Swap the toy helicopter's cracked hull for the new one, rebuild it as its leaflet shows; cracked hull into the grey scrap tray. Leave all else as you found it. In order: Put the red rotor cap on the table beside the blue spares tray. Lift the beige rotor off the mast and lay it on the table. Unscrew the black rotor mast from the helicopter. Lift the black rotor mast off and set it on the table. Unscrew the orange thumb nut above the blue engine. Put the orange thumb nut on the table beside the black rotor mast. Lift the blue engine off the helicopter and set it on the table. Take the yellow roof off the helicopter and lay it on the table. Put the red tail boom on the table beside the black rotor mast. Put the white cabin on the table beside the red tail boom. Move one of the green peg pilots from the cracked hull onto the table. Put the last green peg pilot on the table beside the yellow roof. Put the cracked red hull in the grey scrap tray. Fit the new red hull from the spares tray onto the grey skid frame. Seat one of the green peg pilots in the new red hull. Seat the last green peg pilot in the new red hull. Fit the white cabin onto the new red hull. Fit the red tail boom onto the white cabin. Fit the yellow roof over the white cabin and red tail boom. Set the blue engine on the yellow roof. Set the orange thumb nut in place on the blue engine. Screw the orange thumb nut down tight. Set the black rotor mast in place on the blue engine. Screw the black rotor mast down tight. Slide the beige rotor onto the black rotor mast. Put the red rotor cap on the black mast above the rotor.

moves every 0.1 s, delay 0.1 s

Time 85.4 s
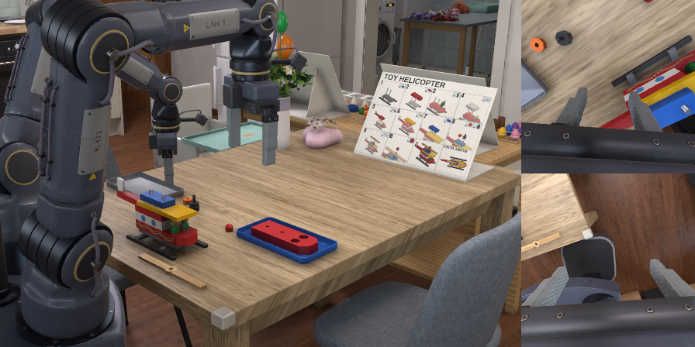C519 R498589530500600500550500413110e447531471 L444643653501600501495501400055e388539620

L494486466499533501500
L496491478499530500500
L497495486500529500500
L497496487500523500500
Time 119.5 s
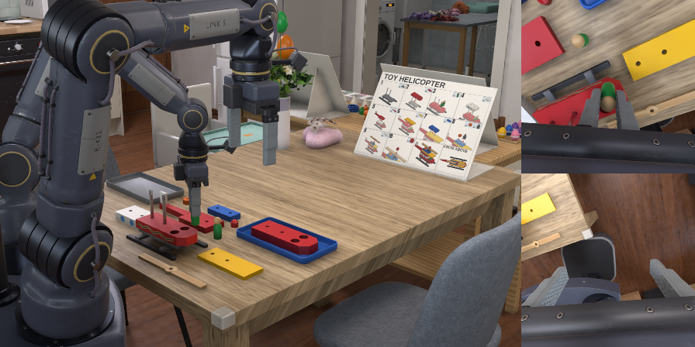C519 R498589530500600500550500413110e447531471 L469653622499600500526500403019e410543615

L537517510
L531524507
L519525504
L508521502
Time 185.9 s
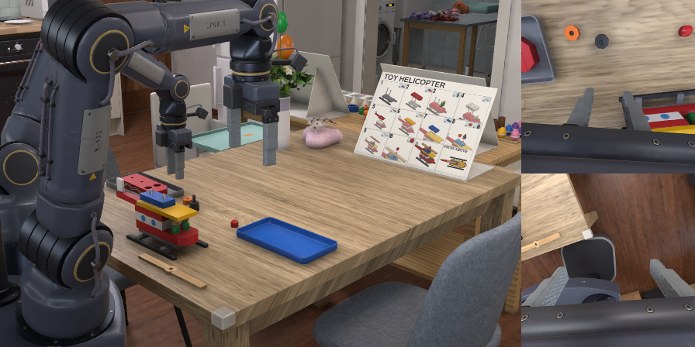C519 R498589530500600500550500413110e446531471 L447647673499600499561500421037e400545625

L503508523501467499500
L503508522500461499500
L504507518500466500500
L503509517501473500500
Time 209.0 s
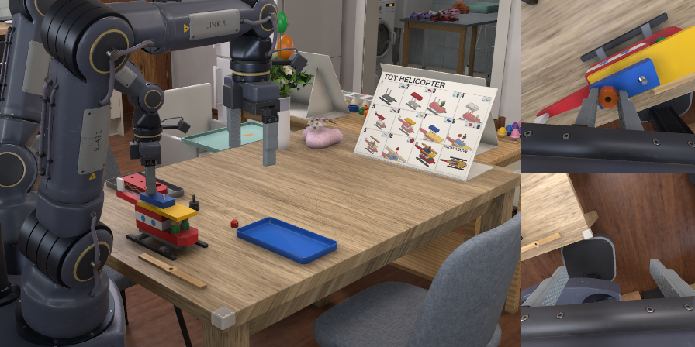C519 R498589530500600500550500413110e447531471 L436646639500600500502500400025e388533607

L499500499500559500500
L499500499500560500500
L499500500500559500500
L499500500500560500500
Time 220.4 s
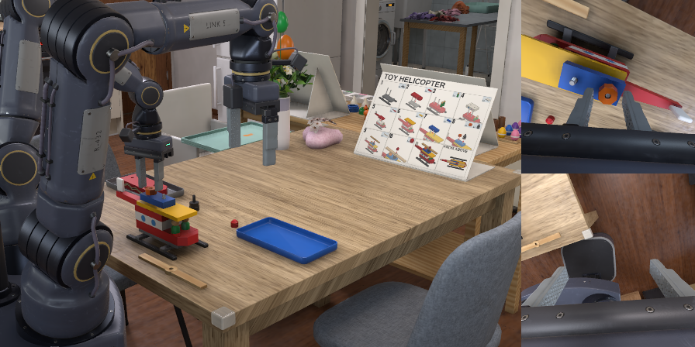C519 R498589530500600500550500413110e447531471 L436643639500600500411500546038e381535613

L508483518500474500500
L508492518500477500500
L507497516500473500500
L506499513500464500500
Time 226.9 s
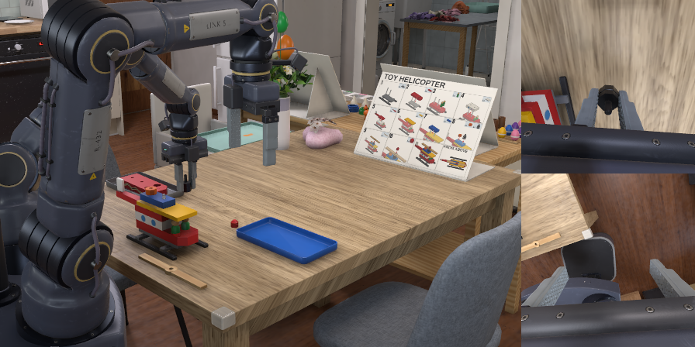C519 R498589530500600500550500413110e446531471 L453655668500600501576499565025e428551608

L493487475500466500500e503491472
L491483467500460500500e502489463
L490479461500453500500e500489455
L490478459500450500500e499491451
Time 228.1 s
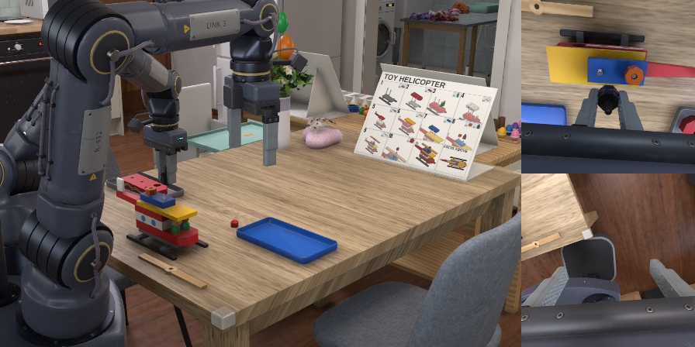C519 R498589530500600500550500413110e447531471 L446638635500600501425499566025e430547564

L495502484500488500500
L497502490500493500500
L498501497499498500500
hold
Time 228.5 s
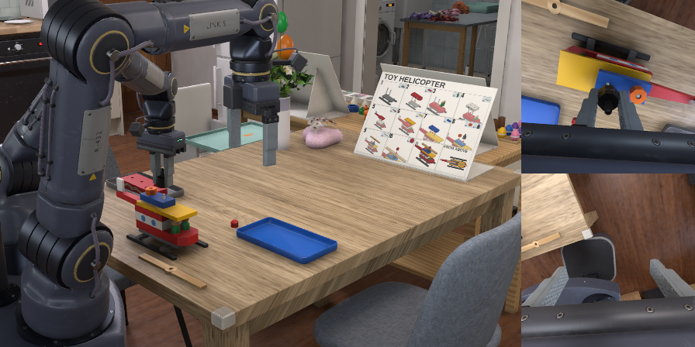C519 R498589530500600500550500413110e446531471 L445638630500600501416499555025e430548560

L499500500500500500500
hold
hold
L500504501
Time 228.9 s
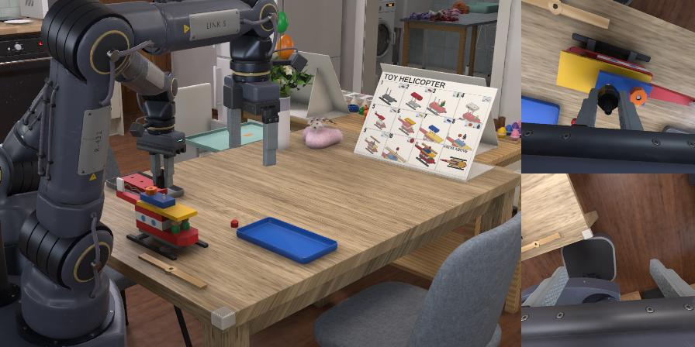C519 R498589530500600500550500413110e447531471 L445638630500600501416499554025e430548560

L500509501
L500511501
L499509500
L499507500
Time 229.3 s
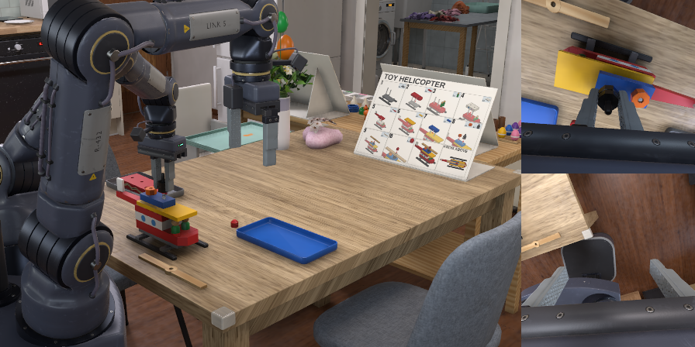C519 R498589530500600500550500413110e446531471 L445641631500600501416499554025e432549561

L499505500
L499503500
hold
hold
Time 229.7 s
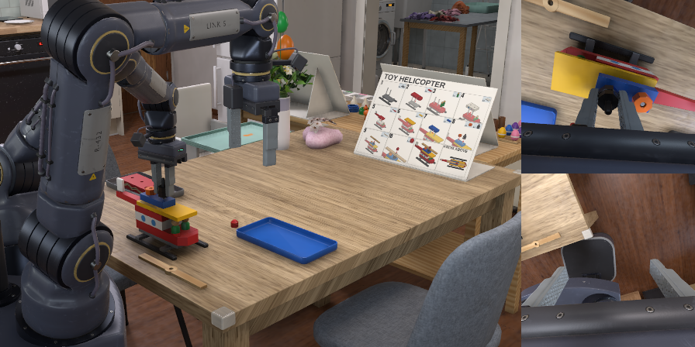C519 R498589530500600500550500413110e446531471 L445644631500600501416499554025e433550562

hold
L499502500
L499503500500504500500
L499502500500524500500
L499502500500547500500
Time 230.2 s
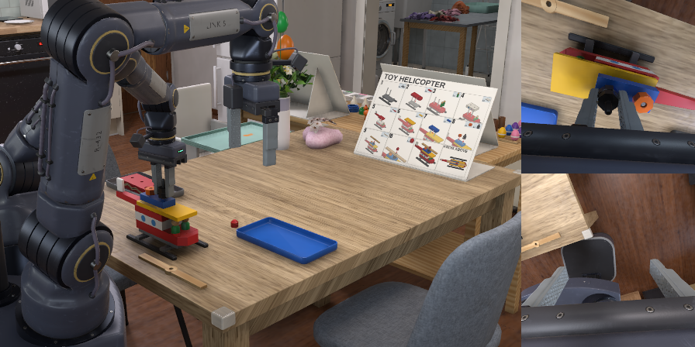C519 R498589530500600500550500413110e446531471 L445645631500600501425500566025e431548563

L499502500500559500500
L499502500500561500500
L498502500500561500500
L498502500500560500500
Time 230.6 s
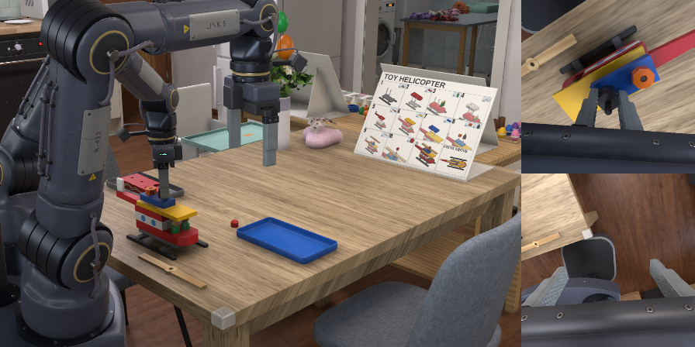C519 R498589530500600500550500413110e447531471 L445645630500600501502499600025e421539572

L498502501500561500500
L498502501500561500500
L498502501500560501500
L499502501500561500500
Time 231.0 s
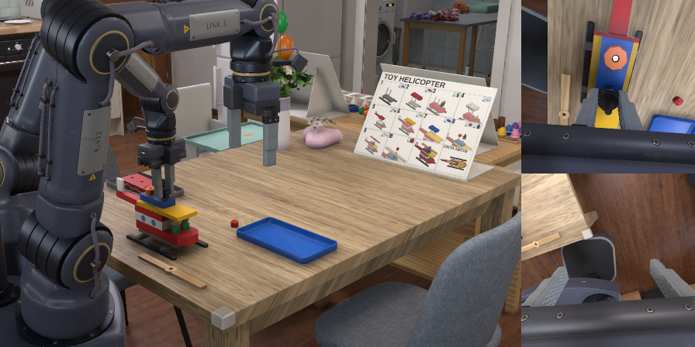C519 R498589530500600500550500413110e447531471 L445645630500600500573500569025e413535580

L499502502500559500500
L499502502500559500500e486497520
L499502502500560500500
L499502502500561500500
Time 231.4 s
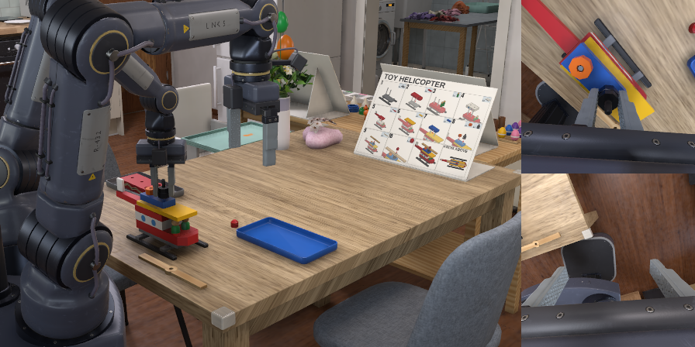C519 R498589530500600500550500413110e447531471 L445645630500600500597500477025e403532592

L500502502500561500500
L500502502501561500500
L500502501501560500500
L500502501500559500500
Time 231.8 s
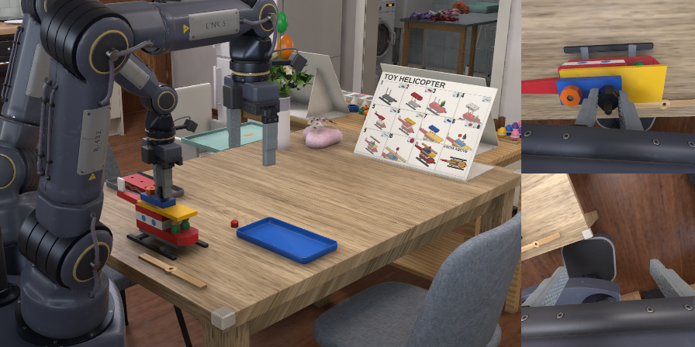C519 R498589530500600500550500413110e447531471 L445645630500600500552500415025e398532598

L500502501500560500500
L500502500501560500500
L500502500500561500500
L500502500500561500500e497502508
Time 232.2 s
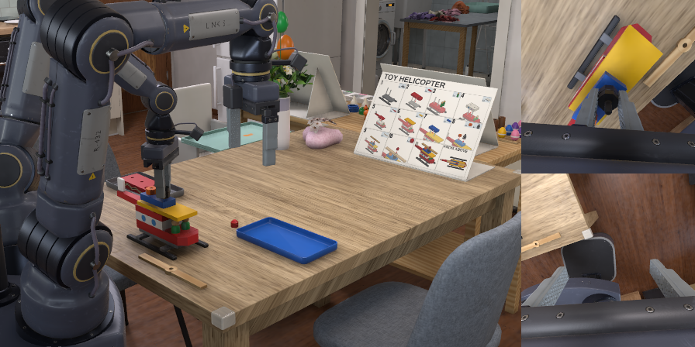C519 R498589530500600500550500413110e447531471 L445645631500600500467500405025e393533604

L500502500501561500500
L500502499500560500500
L500502499500560500500
L500502499500561500500
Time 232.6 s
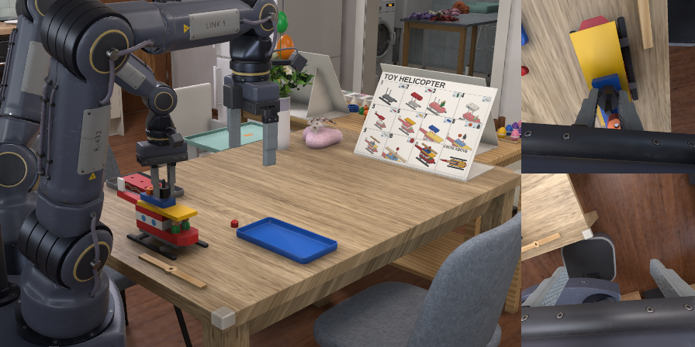C519 R498589530500600500550500413110e447531471 L445645631500600500402500478025e390534609

L499502499500560500500
L499502499500556500511
L499502499500537500500
L499502499500516500500
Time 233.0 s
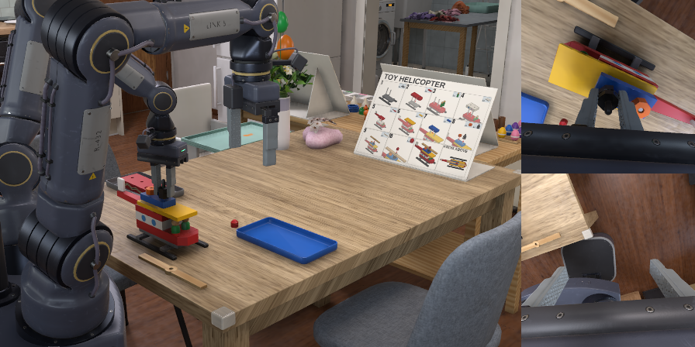C519 R498589530500600500550500413110e447531471 L445645631500600500413500550025e388535612

hold
hold
hold
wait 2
L499499499500476500500
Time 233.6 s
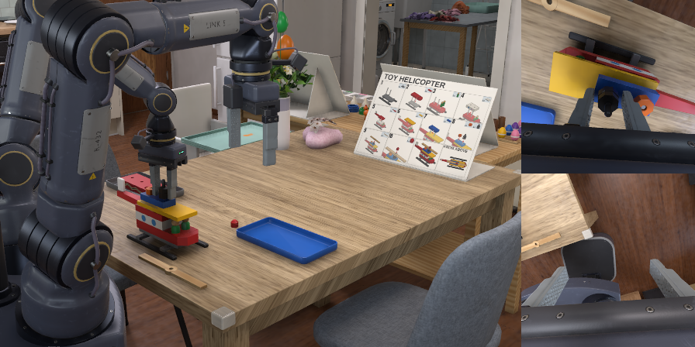C519 R498589530500600500550500413110e447531471 L445645631500600500416500554036e389535612

L499499499500451500500
L499499499501441500500e507497490
L499499500501440500500
L500499499500441500500
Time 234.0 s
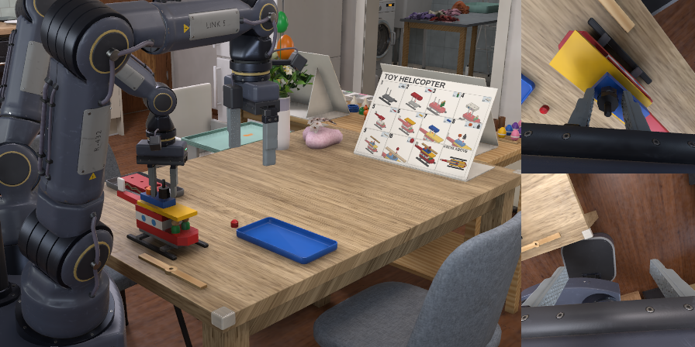C519 R498589530500600500550500413110e447531471 L445645631500600501401500488036e391534609

L500500500500440499500
L499500500500440499500
L499499499500441500500e508497488
L499499499500441500500
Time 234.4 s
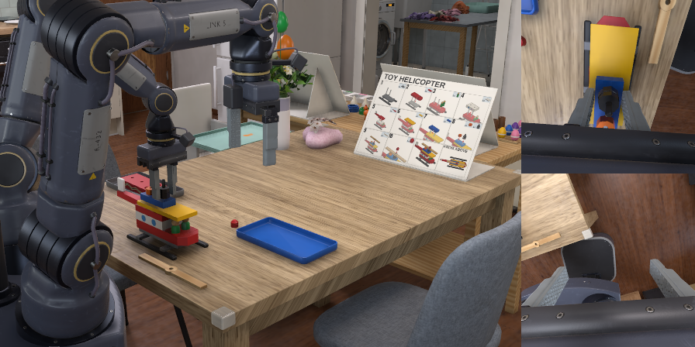C519 R498589530500600500550500413110e447531471 L445645631500600500447500415036e393533605

L500499499500440500500
L499500500500440500500
L499499500500440500500
L499499499500441500500e512499485
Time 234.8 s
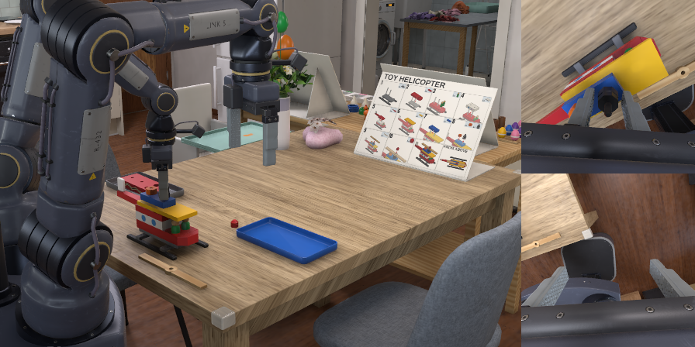C519 R498589530500600500550500413110e447531471 L445645631500600500533500406036e397532600

L499499499500440500500
L500500499500442500500
L500500500500441500500
L499499500500441500500e517502479
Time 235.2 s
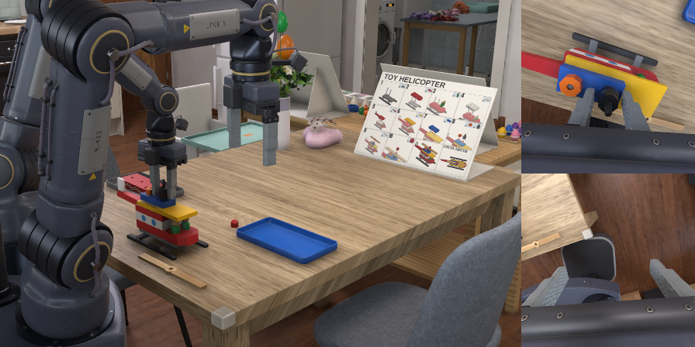C519 R498589530500600500550500413110e447531471 L445645630500600500594500467036e403532593

L499499499501441500500
L499499499501442500500
L499500500500441499500
L499500500500440499500
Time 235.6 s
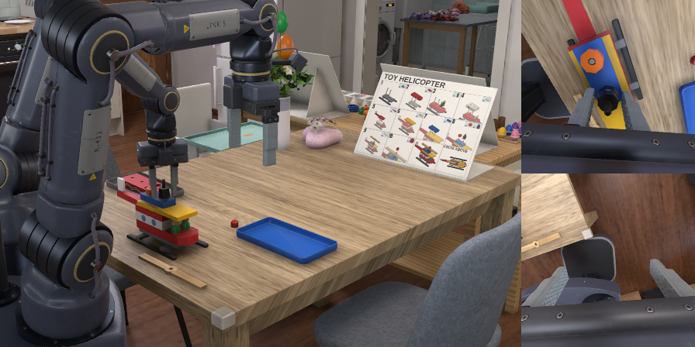C519 R498589530500600500550500413110e447531471 L445645630500600500585500552036e411534583

L499500500500441500500
L499499499500440500500
L499499499500441500500
L499500500500440500500
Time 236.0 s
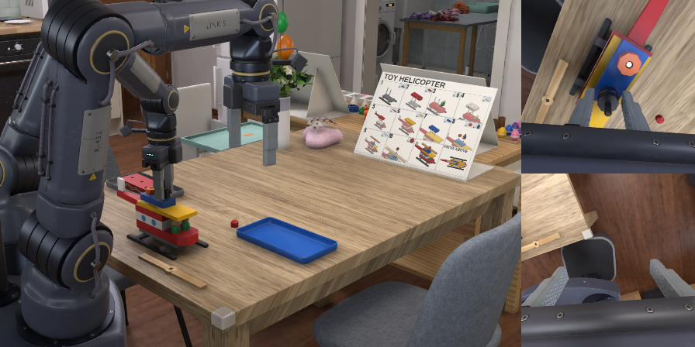C519 R498589530500600500550500413110e447531471 L445645630500600500513500599036e420539573

L499500500500440500500
L499500500500441500500
L499499500500445500479
L499499500501465500500
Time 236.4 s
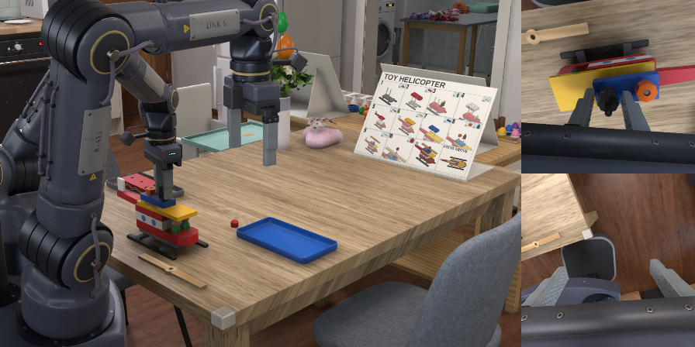C519 R498589530500600500550500413110e447531471 L445645630500600500438500579036e429545566

L499500500501486500500
L499500499500496500500
hold
hold
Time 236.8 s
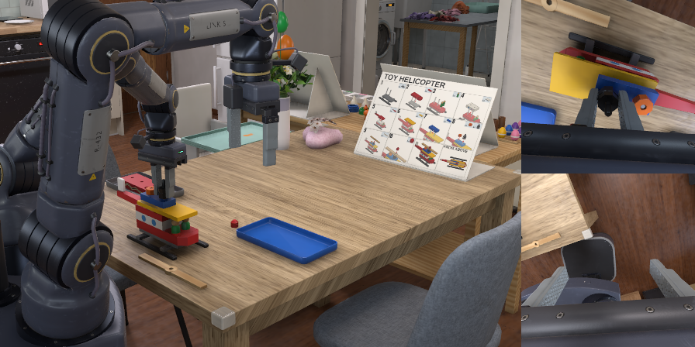C519 R498589530500600500550500413110e446531471 L445645630500600501416499554025e432549562

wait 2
L499500500499525500500
L499500500499549500500
L499500500499559500500e479480519
L499500500499559500500
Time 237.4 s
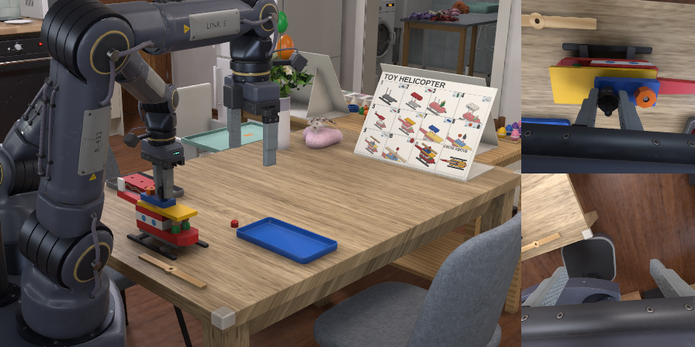C519 R498589530500600500550500413110e446531471 L445645630500600501441499580025e428545566

L499500499499560500500
L499500499500560500500
L499500499500559501500
L499500499500558501500
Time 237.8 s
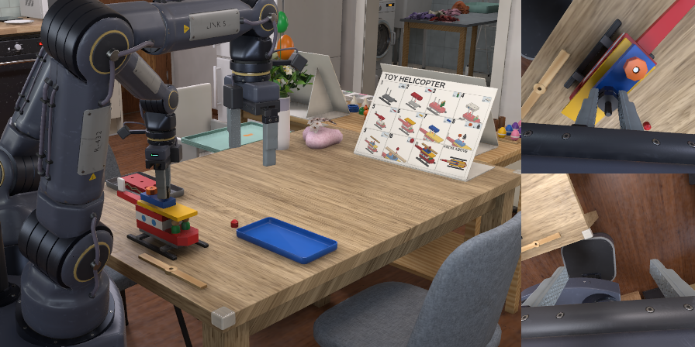C519 R498589530500600500550500413110e447531471 L445645631500600501536499593025e415536578

L499500499499559501500
L499500499499560501500
L499500499500559500500
L499500499500559501500
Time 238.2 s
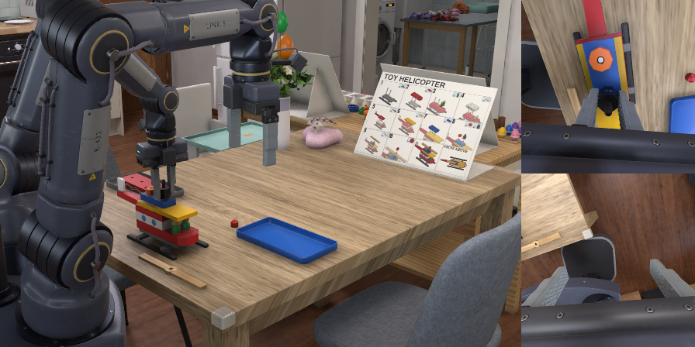C519 R498589530500600500550500413110e447531471 L445645631500600501591499541025e408533586

L499500500500560501500
L499500500500560501500
L499500500500558501500e491500515
L499500500500559501500
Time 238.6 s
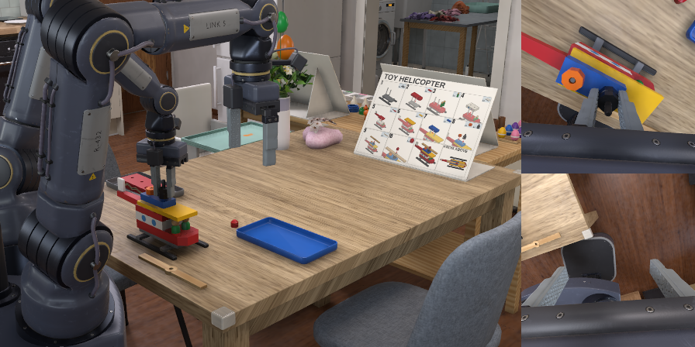C519 R498589530500600500550500413110e447531471 L445645630501600500584500445025e399532597

L499500500500559501500
L499500500500560501500
L499500500500559501500
L499500500501560501500
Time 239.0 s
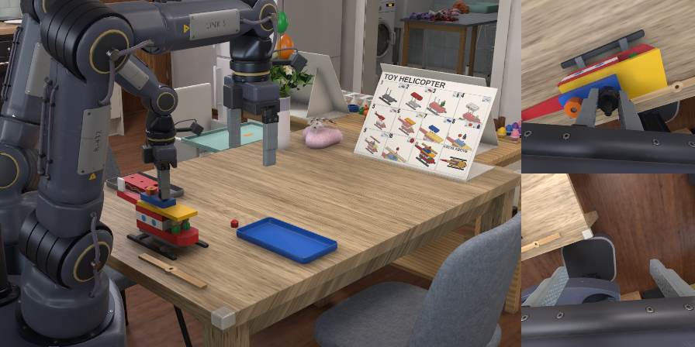C519 R498589530500600500550500413110e447531471 L445645630500600500521500402025e396532602

L499500500501560500500
L499500500500560500500
L499500500500559500500
L499500500501560500500e497502506
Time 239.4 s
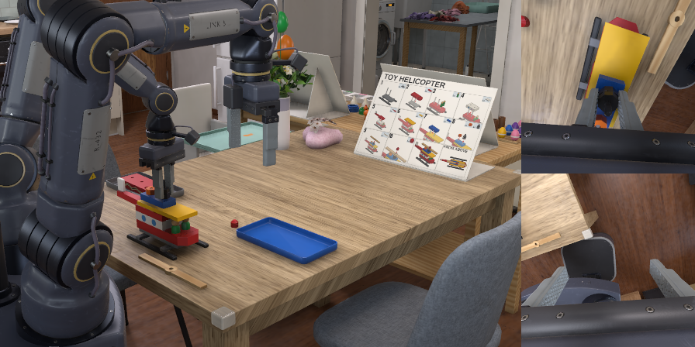C519 R498589530500600500550500413110e447531471 L445645630500600500429500430025e391534608

L499500500501559500500
L499500500500560500500
L499500500500559500500
L499500500500556500511
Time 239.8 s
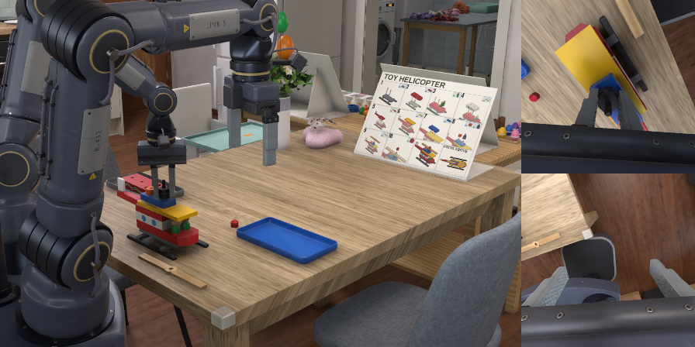C519 R498589530500600500550500413110e447531471 L445645630500600500401500512025e389535611

L499500500500536500500
L499500500500516500500
hold
hold
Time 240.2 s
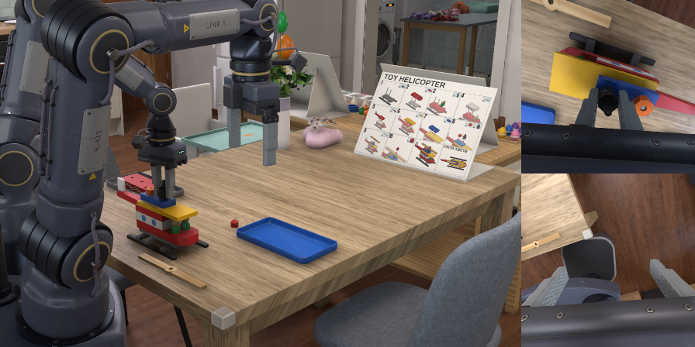C519 R498589530500600500550500413110e447531471 L445645631500600500416500555035e388535613

hold
hold
hold
L499500499501475500500
L499500499501450500500
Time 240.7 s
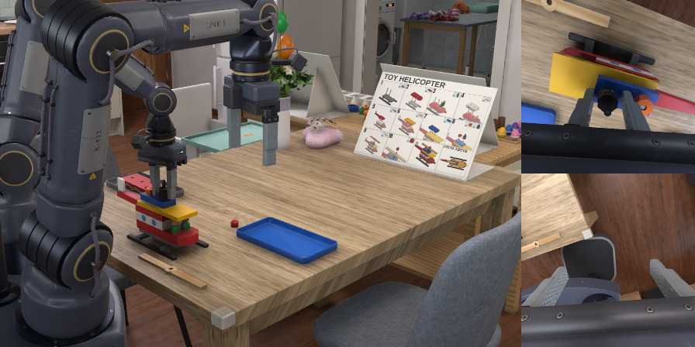C519 R498589530500600500550500413110e447531471 L445645631500600500414500551036e388535613

L500499499500441500500
L500499500500441500500e507497490
L499499500500441500500
L499499499500441499500
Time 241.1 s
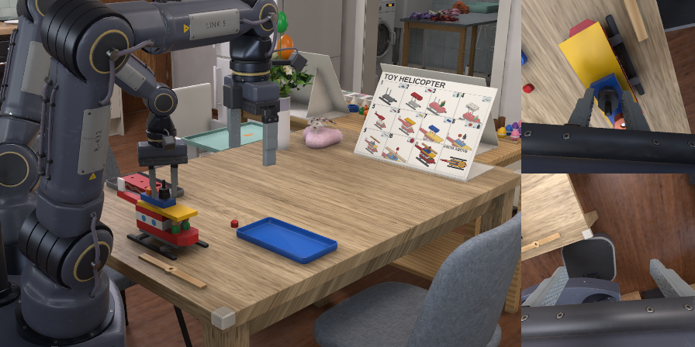C519 R498589530500600500550500413110e447531471 L445646631499600500406500466036e391534609

L499499499500441499500
L499500500500440500500
L500500500500442500500e511498488
L500499499500441500500
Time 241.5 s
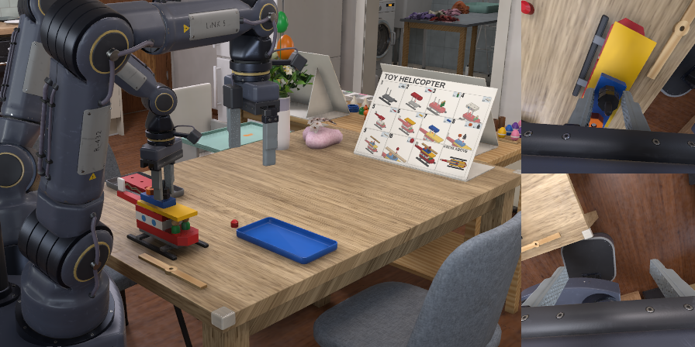C519 R498589530500600500550500413110e447531471 L445646631500600500467500406036e393533606

L499499499500440500500
L499499499500440500500
L499500499500440500500
L500500500500441500500
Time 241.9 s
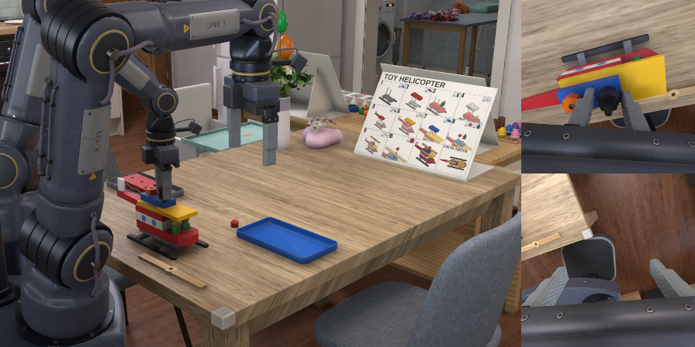C519 R498589530500600500550500413110e447531471 L445645630500600500554500416036e397532600

L499500500500442500500e515500482
L499499499500441500500
L499499499500441500500
L499499500500440500500
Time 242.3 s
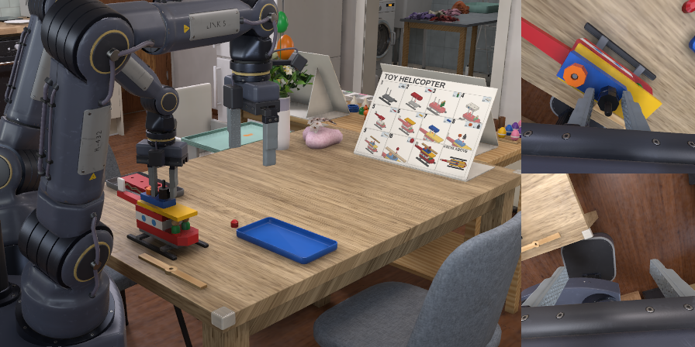C519 R498589530500600500550500413110e447531471 L445645630500600500600500500036e405533591

L499500500501441500500
L500500499501441500500
L500499499500442500500
L499499500500441499500e524510475
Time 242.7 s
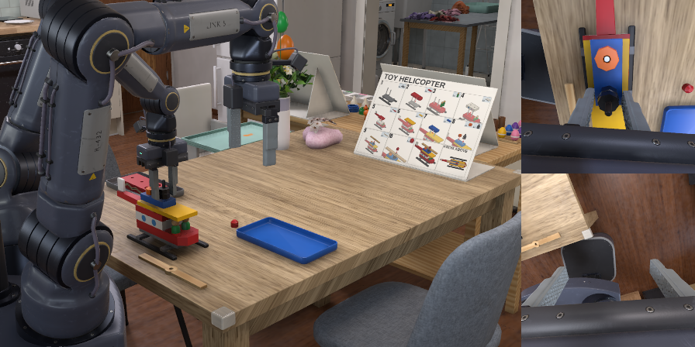C519 R498589530500600500550500413110e447531471 L445645630499600500571500570036e411534583

L499500500500441499500
L499500499500442500500
L499500500500441500500
L499499500500440500500
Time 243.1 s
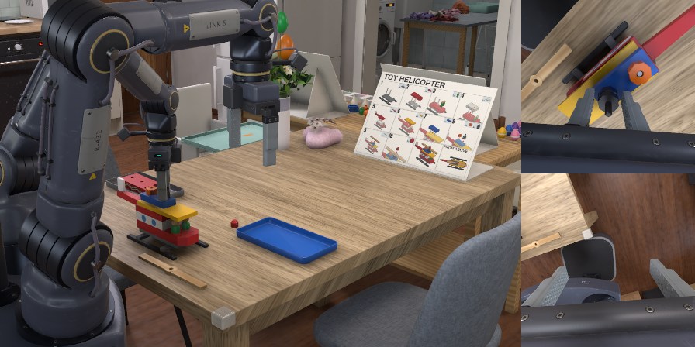C519 R498589530500600500550500413110e447531471 L445645630500600500490500600036e421539573

L499499500500441500500
L499500499500444500479
L499500499500464500500
L499500500500485500500
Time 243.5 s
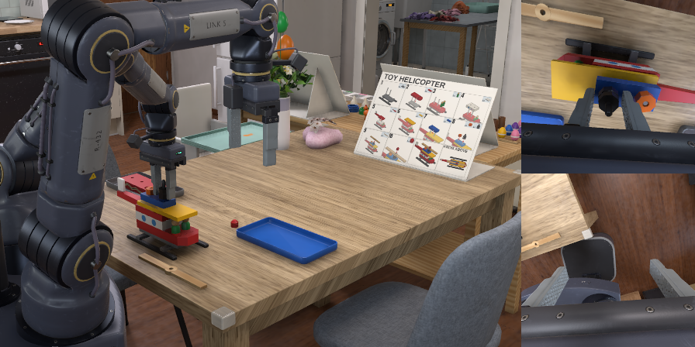C519 R498589530500600500550500413110e447531471 L445645630500600500420500560036e431548564

hold
hold
hold
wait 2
L499499500500525500500
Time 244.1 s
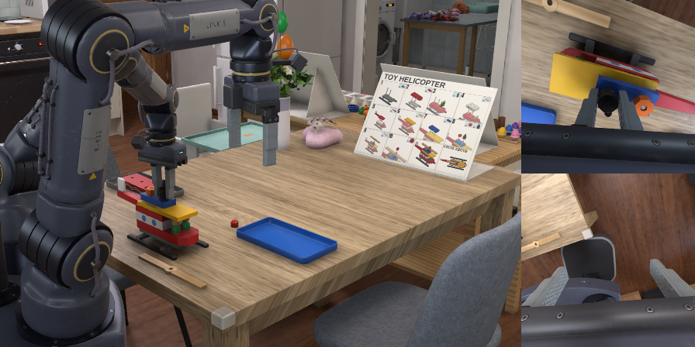C519 R498589530500600500550500413110e446531471 L445645630500600500416500554025e433549563

L499500500500549500500
L499500500500558500500
L499500500500560500500
L499500500500560500500
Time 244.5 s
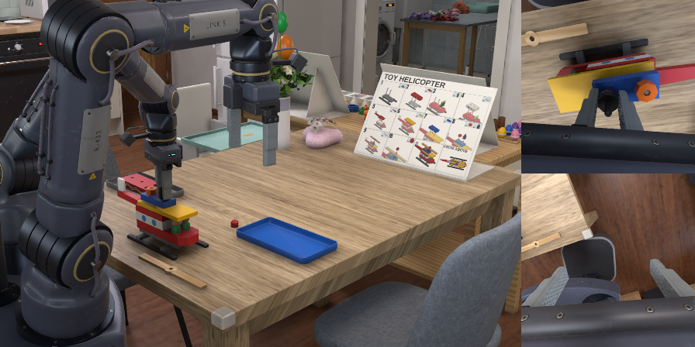C519 R498589530500600500550500413110e446531471 L445645630500600500459500591025e426543568

L499500500500560500500
L499500500500559500500
L499500499500560500500
L499500499500560500500
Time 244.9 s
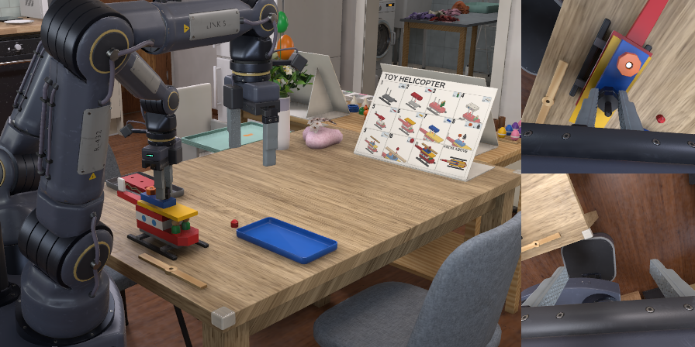C519 R498589530500600500550500413110e447531471 L445645630500600501556500583025e413535581

L499500499500558500500
L499500499500558500500
L499500499500559501500
L499500499500558501500
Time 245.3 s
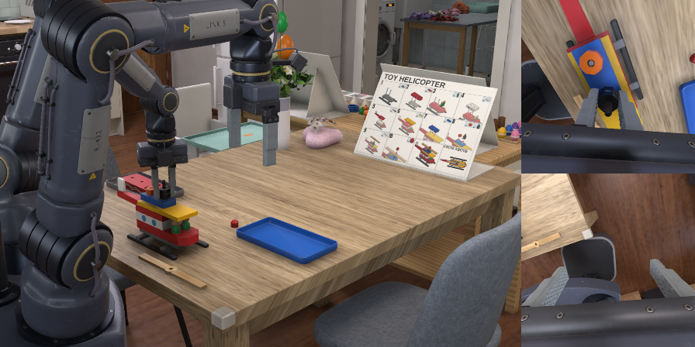C519 R498589530500600500550500413110e447531471 L445645630500600501600500509025e404532591

L499500499500559501500e488500517
L499500499500559501500
L499500499500559501500
L499500500500558501500
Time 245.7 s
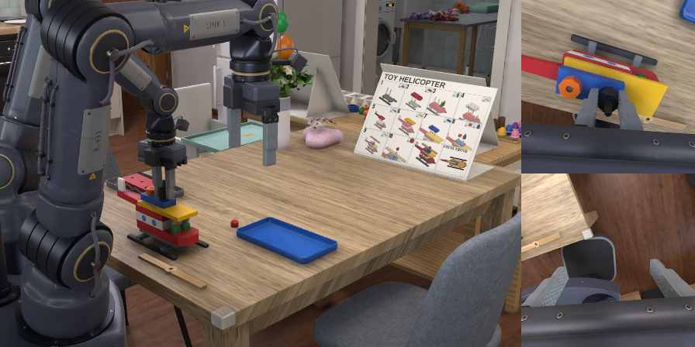C519 R498589530500600500550500413110e447531471 L445646630501600500569500428025e398532599

L498500500500559501500
L498500500500560501500
L498500500500560501500
L499500500500559501500e496502508
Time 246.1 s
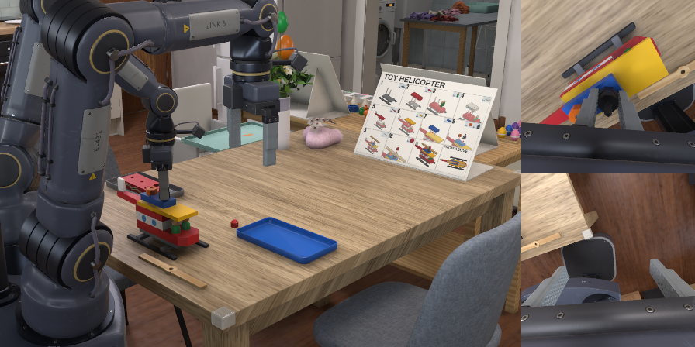C519 R498589530500600500550500413110e446531471 L445646630500600500487500401025e394533605

L499500500501558501500
L499500500501559501500
L499500500500560500500
L499500500500560500500
